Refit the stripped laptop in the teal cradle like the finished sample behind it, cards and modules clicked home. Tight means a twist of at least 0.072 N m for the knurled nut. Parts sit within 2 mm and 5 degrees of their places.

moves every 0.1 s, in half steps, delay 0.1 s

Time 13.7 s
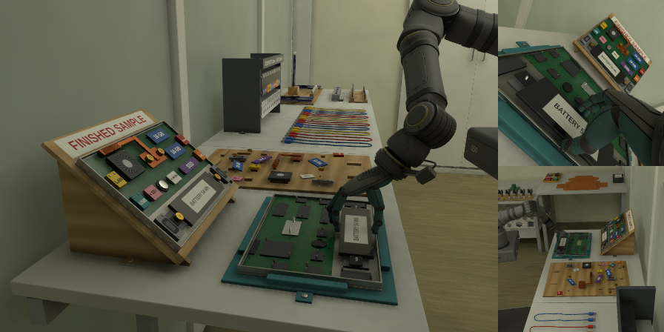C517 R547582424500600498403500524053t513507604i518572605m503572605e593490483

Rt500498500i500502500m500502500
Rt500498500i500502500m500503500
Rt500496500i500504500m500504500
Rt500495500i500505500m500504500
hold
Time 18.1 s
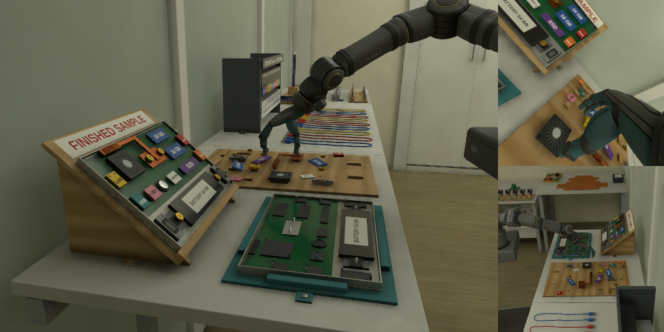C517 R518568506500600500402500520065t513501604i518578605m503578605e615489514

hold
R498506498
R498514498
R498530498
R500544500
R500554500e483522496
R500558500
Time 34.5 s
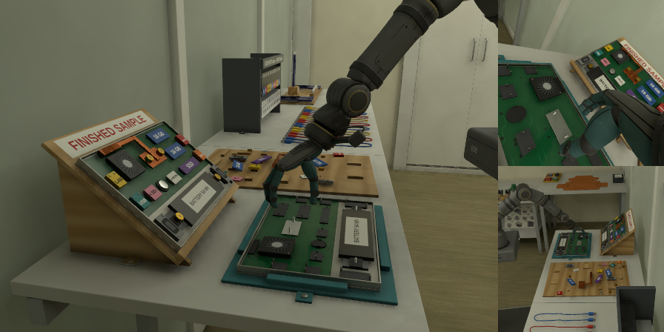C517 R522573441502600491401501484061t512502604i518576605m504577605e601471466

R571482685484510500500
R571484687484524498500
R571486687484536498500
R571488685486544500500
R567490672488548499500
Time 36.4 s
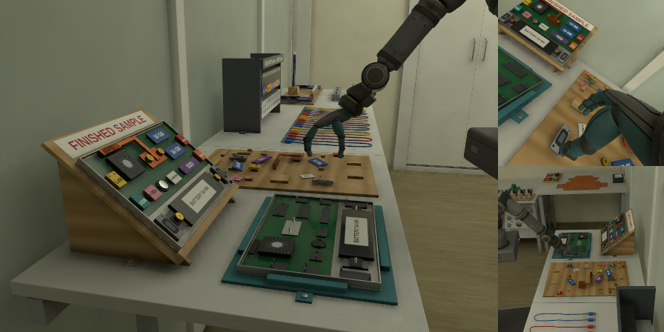C517 R545568499494597476403500526061t512502604i518576605m504577605e627466505

hold
hold
hold
R500506500
R500516500
R500532502
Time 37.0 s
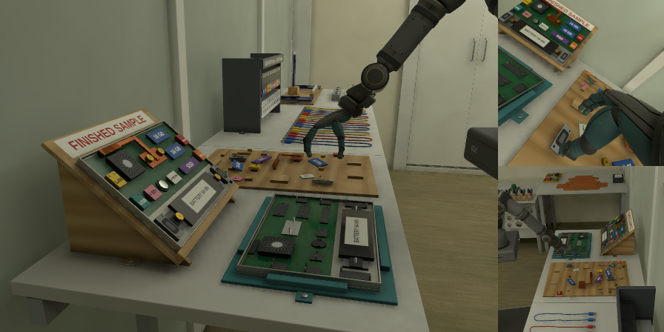C517 R545569499494597476404500526061t512502604i518576605m504577605e626467505

R498544502
R498554504502500500500
R500558504
R500556500
R500552498
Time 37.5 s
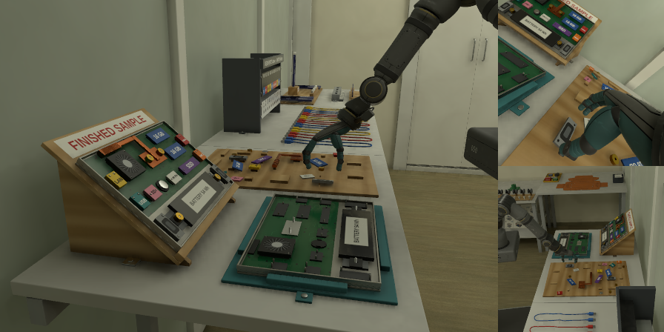C517 R545579500494597476403500526061t512502604i518576605m504577605e622472507

R498540498
R500530496
R500518496
R500510498
hold
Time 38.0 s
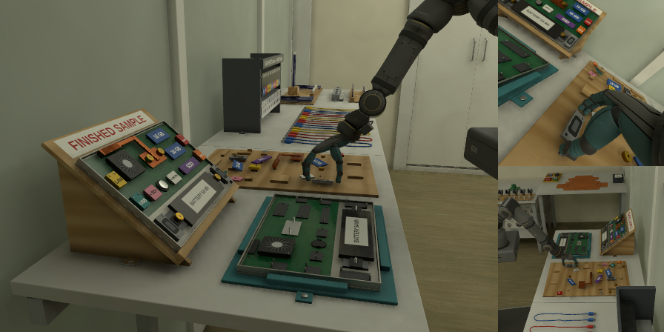C517 R545585499494597477403500526061t512502604i518576605m504576605e618476508

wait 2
Rt500505500i500494500m499495500
hold
Rt500505500i500494500
Rt500505500i500494500m500495500
Rt500505500i500494500m500495500
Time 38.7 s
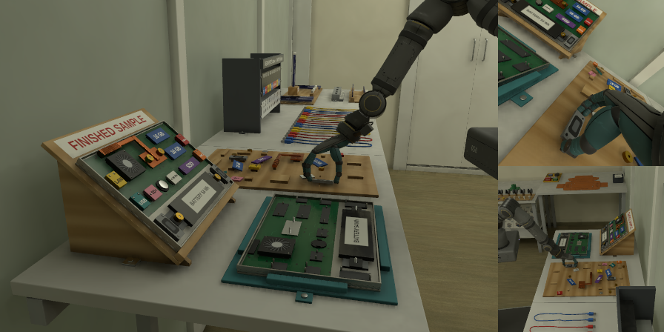C517 R544585499493597477403500526052t512507604i518570605m503573605e618476508

Rt501500500i500500501m500495500
Ri500501500m500495500
Rm500495500
Rm500498500
Rt500509500i500495500
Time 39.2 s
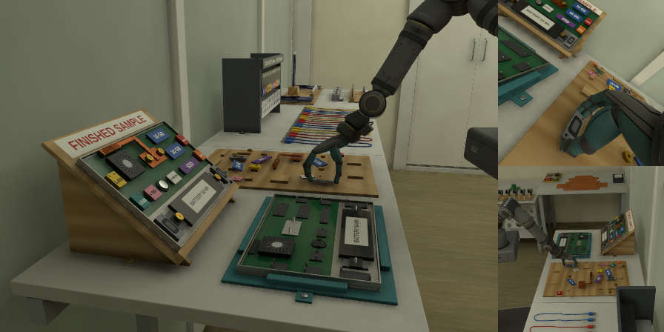C517 R545585499493597477403500526051t513506604i518570605m504569605e618476508

Rt500518498i499490499m500496499
Rt501524497i499486499m500493499
Ri499486498m500492499
Rt501523497i500484498m500490499
Rt501522496
hold
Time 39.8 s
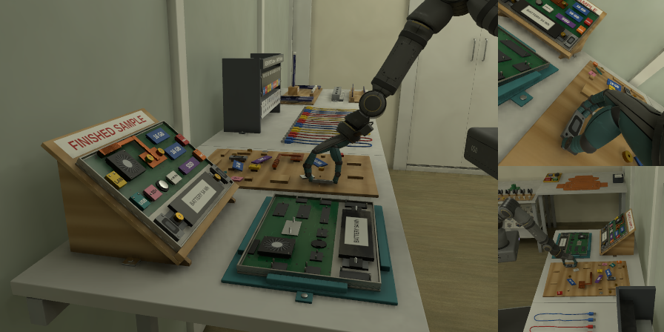C517 R545585499493597477403500526047t513509605i518568605m504569605e618476508

hold
R500494500
R500484498500500498500
R497468494501500494500
R496454486503500490500
R496448466505500487500
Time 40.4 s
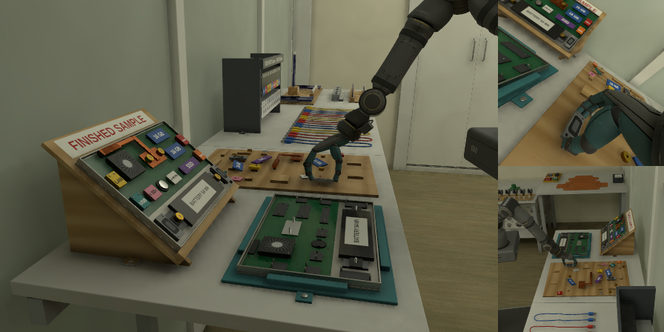C517 R545582499495597477404501526047t513509604i518568605m503568605e619473505

R496450442506500483500
R494462406508500481500
R490474376512498481500
R487482348512498481500
R488486332514498482500
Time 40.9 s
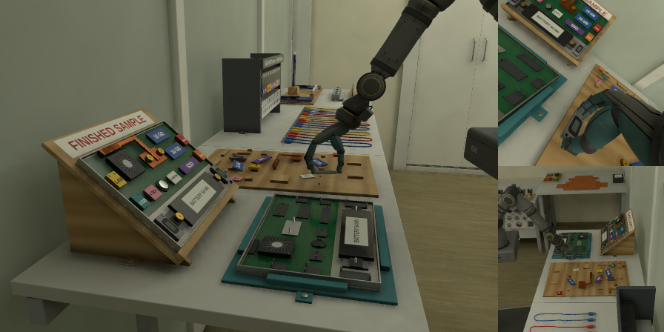C517 R544575485506598482404511526047t513509604i518568605m503568605e612463483

R486488320514496484500
R487490312515496486500
R487490308513496491500
R489490306513496494500
R491492306512494499500e538538347
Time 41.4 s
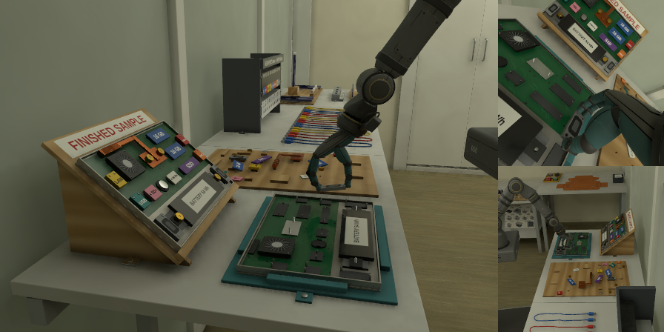C517 R542574451517598490405519526047t513509604i518568605m503568605e611464446

R493492306512494503500e543546360
R493494306511494507500
R493494308509496511500
R494494318509496513500
R496496331508496515500
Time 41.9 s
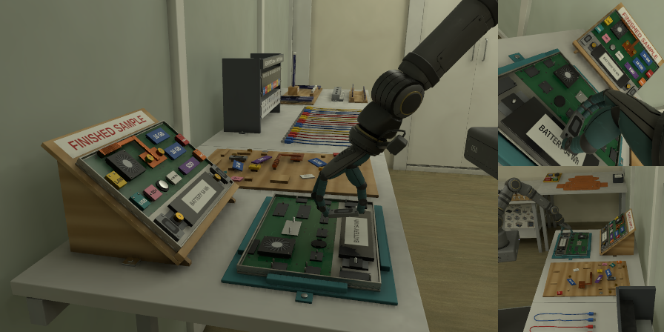C517 R539572415514599498404515525047t513509604i518568605m503568605e619474422

R499500359506496515500
R500508387502498518500
R500520424500498516500
R501532454500500514500
R500534480499500512500
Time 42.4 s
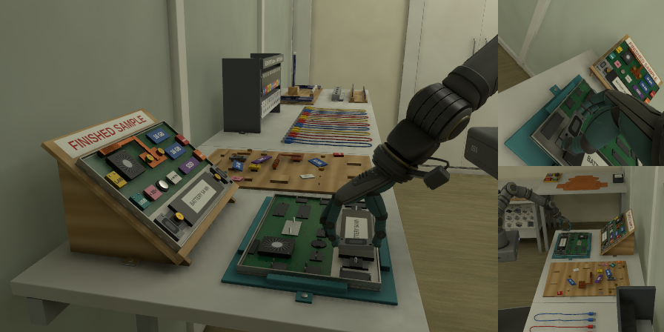C517 R538574391504600501403504523046t513509604i518568605m503568605e625485411

R501532492
R500522500
R500512502498500502500
hold
hold
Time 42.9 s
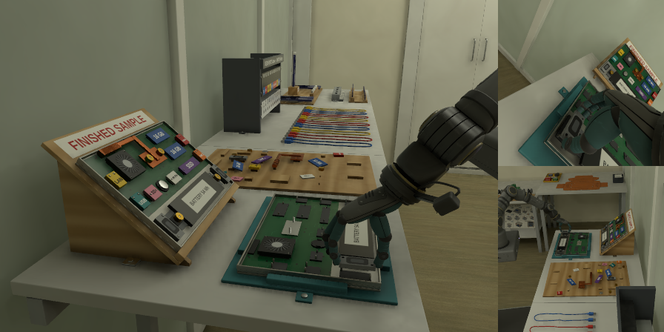C517 R538579389500600501403500523046t513509604i518568605m503568605e626489409

hold
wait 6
R498502500502500500500
R498506500504500502500
R498510500
R498512500t502523496
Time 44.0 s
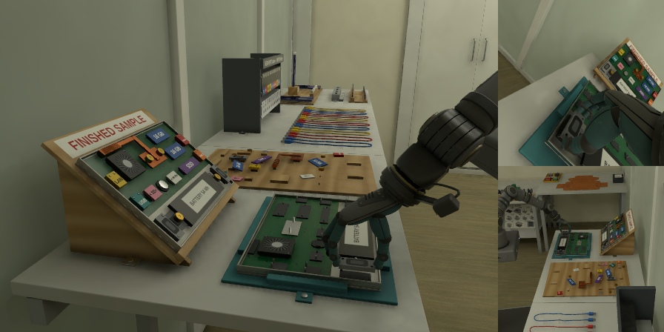C517 R538579389500600502403499523046t513509604i518568605m503568605e626490408

R498512500
R498512502
R500512502
R500510502
hold
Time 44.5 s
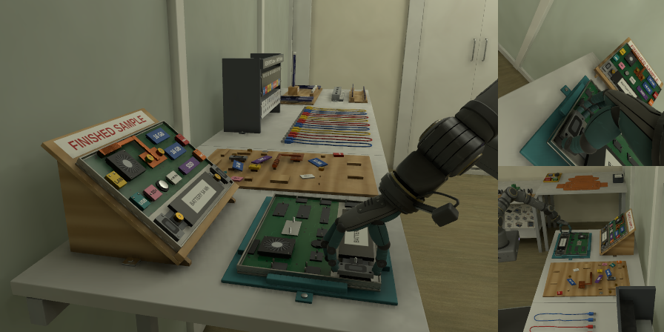C517 R538582389499600503403499523046t513509605i518568605m503568605e626492408

hold
R500502502
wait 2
Rt501513499i499492499m500495499
Rt500501500i500499500m500499500
Rt500499500i500501500m500501500
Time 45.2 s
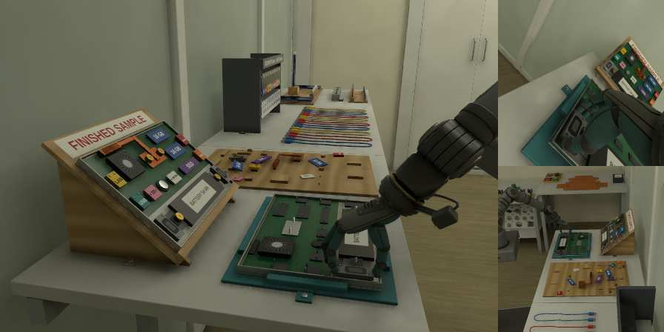C517 R538582389499600502403499523047t513509604i518568605m503569606e625492408

Rt500498500i500502500m500502500
Ri500501500
hold
R500498502
R500494502
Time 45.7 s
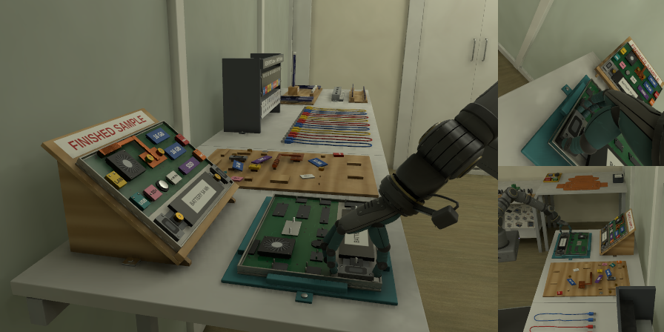C517 R538582389499600503403499523049t513508604i518570605m503570606e625492408

R500482502t500498500
R500470502t500498500
R498456502t500498500
R498448502t500499500
R498450502t500501500
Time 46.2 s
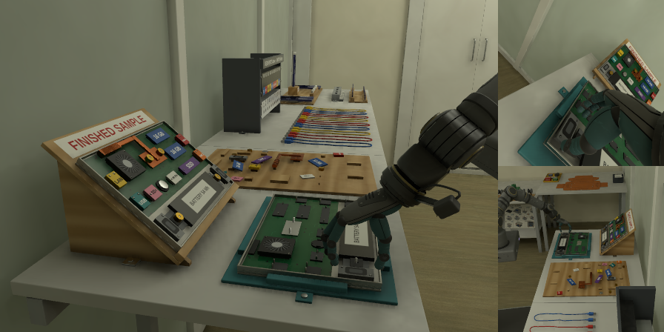C517 R538577389499600503403499523052t513506604i518570605m503571606e626488409

R500458502t500502500
R500470502
Rt500502500m500499500
hold
hold
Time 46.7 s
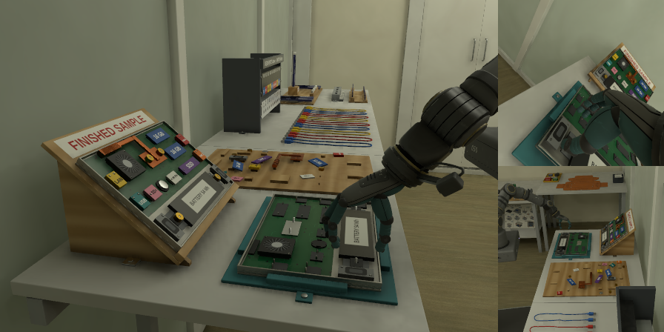C517 R538571390499600503403499523049t513508604i518570605m503570606e627485410

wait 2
Rt500499500i500502500m500497499
Rt500493501i498508501m500483491
Rt499486500i496515500m501471476
Rt500484499i496515498m502473464
Rt500488498i497510497m502485471
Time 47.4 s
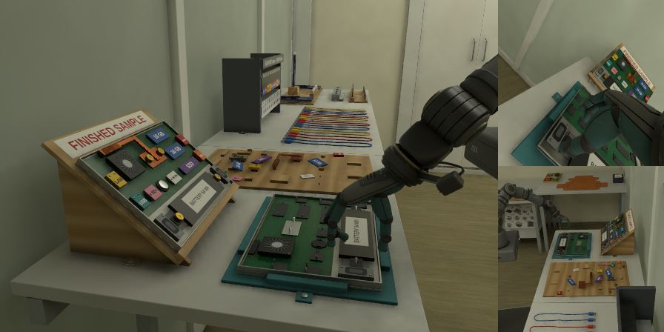C517 R538571390499600503403499523053t512498605i515583606m504545588e627485410

hold
Ri499503499m500498494
Rm500500495
hold
hold
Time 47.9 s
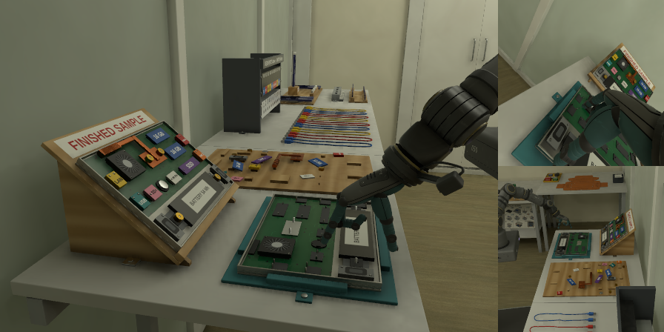C517 R538571390499600503403499523060t513490603i513588604m505536563e627485410

R497498512500500498500t500508501i500497501
R497496528t500511498i500491500
R495492561499500494500t500514493i500489496
R494490593499498492500t500513487i500488489
R490484632497496488500t500510489i500489487
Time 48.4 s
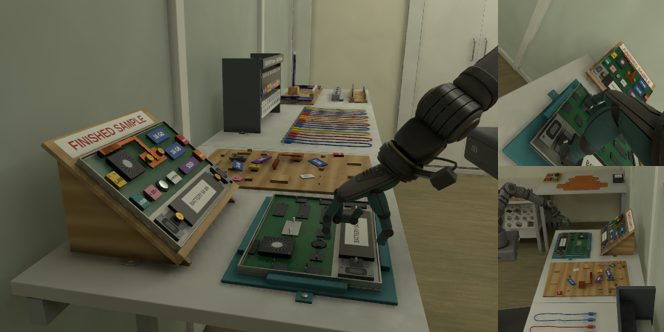C517 R537571396501600502403501523037t513506597i513575600m505537562e626481412

R489482660496496486500t500509493i500490491
R488480684496496486500t499500500i500500501
R489480694498494484500t500506498i501494498m500500498
R490478700498494484500t500502499i500498498m500500501
R490478702496494484500t501507498i501493496m500500499
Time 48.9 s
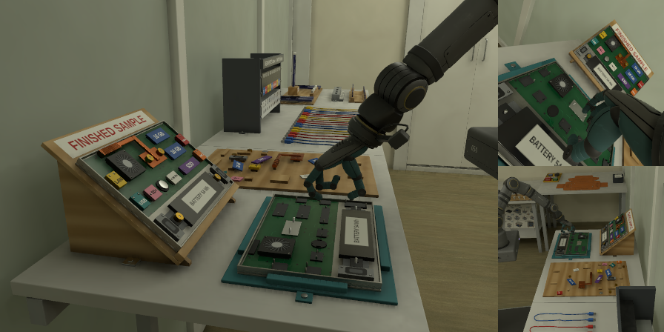C517 R536567429511599501403510520023t513514591i513564591m505537561e616467432

R494480702496494486500t501500500i500499500m500500501
R498482703497494488500t500501500i500497500
R506484703t500505499i501493499m500500498
R516488703497496494500t500499500i500501500m500500501
R526494702498496498500m500500501
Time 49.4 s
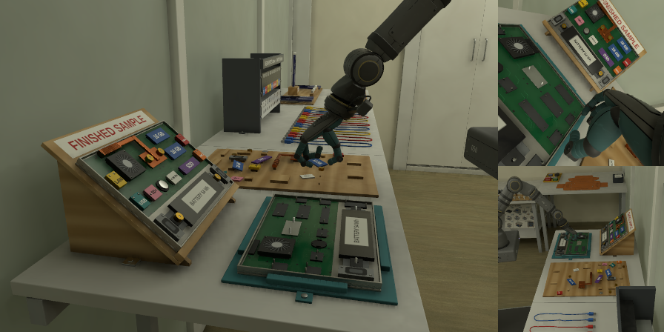C517 R536564467518598499403518516017t513518590i514559590m505537561e611460460

R534498703498496502500i499505501
R544504702499494506500
R554508701499494510500
R562512698499496512500
R570514698500496514500
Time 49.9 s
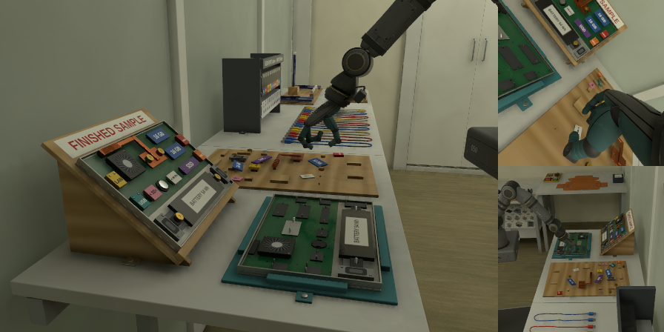C517 R544566504515599499402515512022t514515591i513564591m505537563e618461488

R574516697502496518500
R576518699502496520500
R578518697502496520500
R575518691502496518500
R569516671502496516500
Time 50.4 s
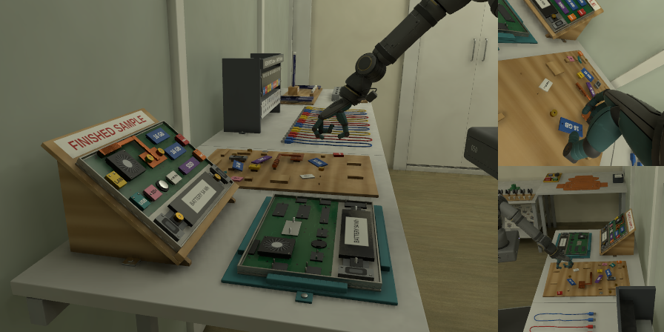C517 R558569540504600500400504509022t514515591i513564591m505537563e636471514

R560514646502498514500
R546512608501498512500
R532508575
R521506542
hold
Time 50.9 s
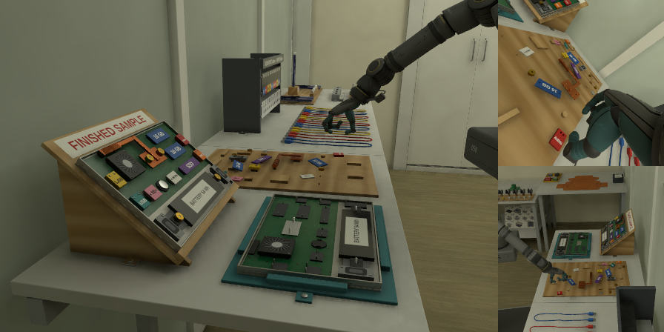C517 R567571562496600501400496507022t514515591i513564591m505537563e647482523

hold
R500500502
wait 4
R498500498
R498500496
hold
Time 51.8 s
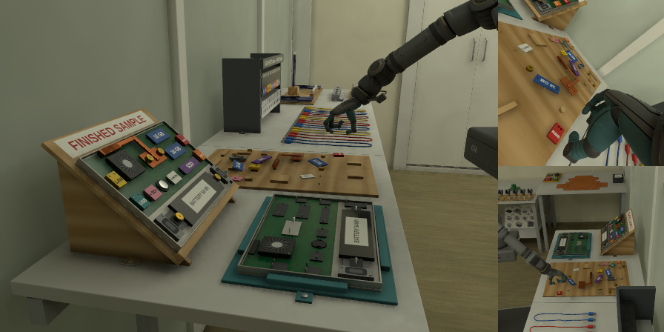C517 R567571562496600501400496508022t514515591i513564591m505537563e648483524

hold
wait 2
R500506500
R500516500
R500532500500500498500
R498546500500500496500
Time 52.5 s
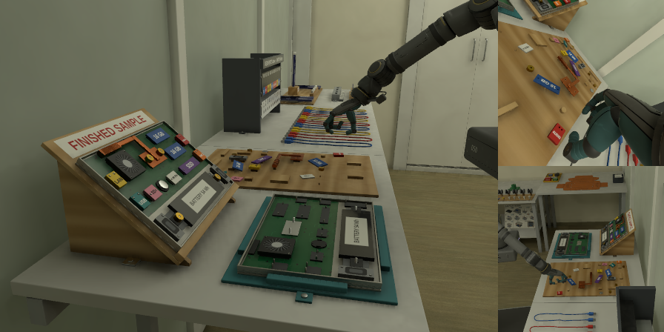C517 R567573562496600501400496508022t514515591i513564591m505537563e647484524

R498556498
R498558498500500496500
R498556500500500496500
R498550500
R498540498
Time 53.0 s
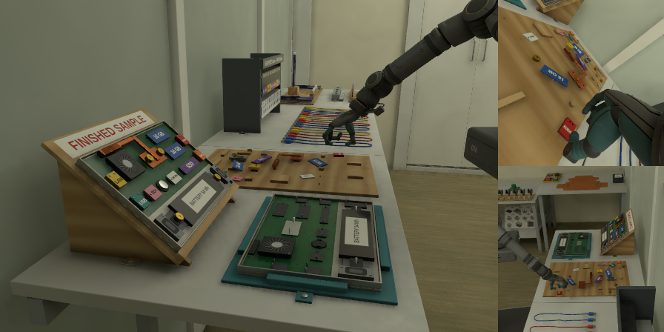C517 R567583562499600500400499507022t514515591i513564591m505537563e644490526

R500532500
hold
hold
hold
hold
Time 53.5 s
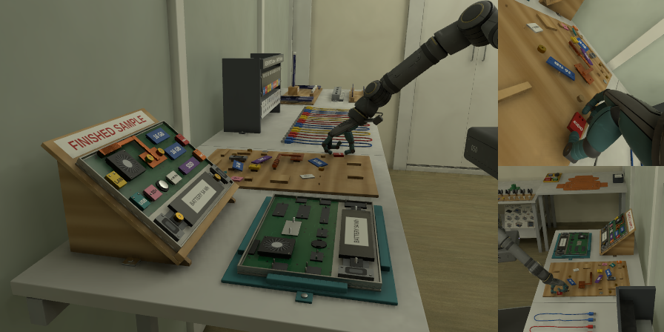C517 R567588562499600500400499507022t514515591i513564591m505537563e644493527

hold
Rt500505500i500495500
hold
Ri501495500
Ri501495500
Rt501502500i501495500
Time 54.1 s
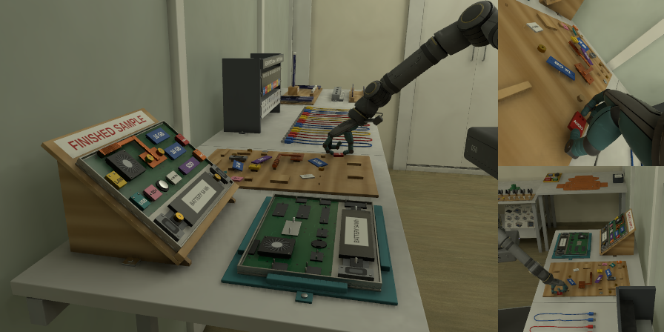C517 R567588562499600500400499507015t514519591i514558592m505537563e644493527

Rt500499499i500498499
Rt500502499i500498499m500500498
Rm500500497
Rt500505499i500496499
Rt500505498i501494498m500500497
Rt500506498i501493498
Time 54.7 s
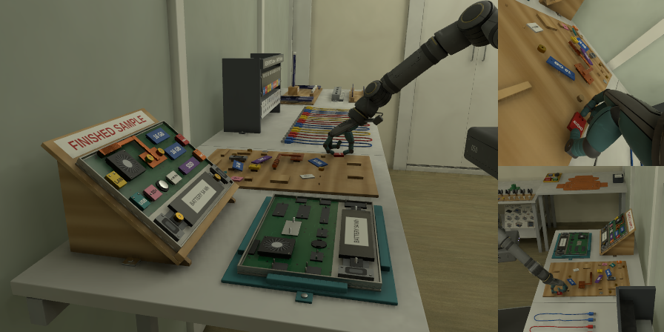C517 R567588562499600500400499507015t514520591i514558592m505537559e644493527

Rm500500497
Rt500507498i501492497
hold
Rt501508497i502491496m500500498
R498498498
R498490498t501509497i502489496m500500498
R498474496
R495456490
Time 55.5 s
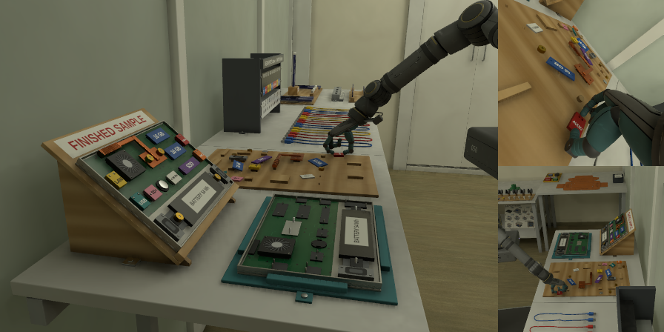C517 R567587562499600500400499507015t514520591i515557592m505537554e644492527

R489448475500502500500t500510496m500501499
R478446450498504500500
R465456417498504498500
R451468383496506498500
R440482354498506498500
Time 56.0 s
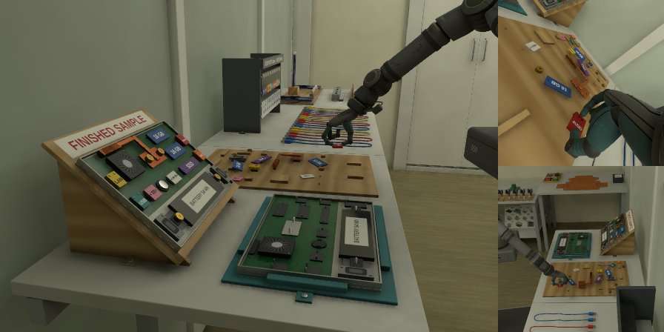C517 R562578552500600499400500509015t514520591i515557592m505538553e642482522

R434490334496508500500
R430492323496508500500
R428494319496510500500
R427494315496510500500
R425494315498510500500
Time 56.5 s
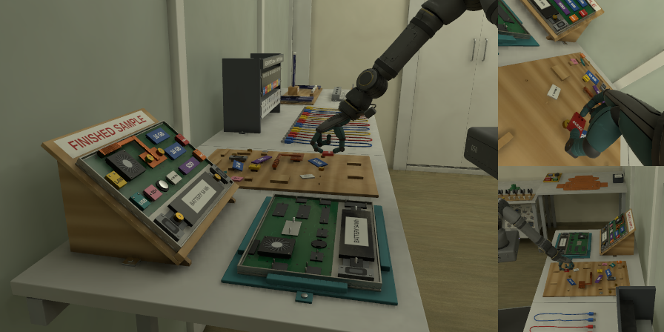C517 R549576519500600497401500515015t514520591i515557592m505538553e626471509

R425492315498508500500
R425492315498508500500
R428492319498508500500
R428492325498508500500
R436494342498508500500
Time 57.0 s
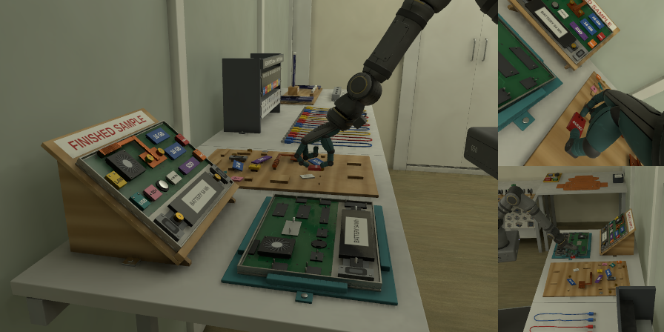C517 R535575485500600495402501521015t514520591i515557592m505538553e608466483

R445496365498506500500
R460508396
R472522431
R485534459e478528480
R492536481
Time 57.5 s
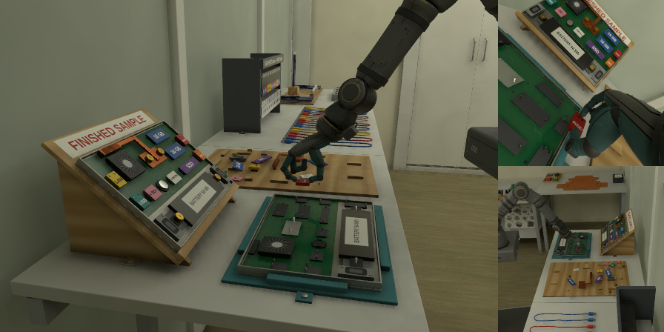C517 R527578466500600495403501524015t514520591i515557592m505538553e602469464

R497528492
hold
hold
R500502500
hold
